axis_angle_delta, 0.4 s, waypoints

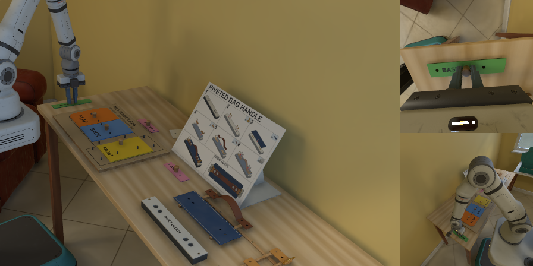R 428 132 20, 0 0 -100, 99 -15 0, 18. Camera -551 -1620 955, 63 61 -47, 73 -68 9

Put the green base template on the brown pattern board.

position: 0.0 0.0 0.9; rotation: 0.48 -0.88 0.00 0.5; gripper: 0.0
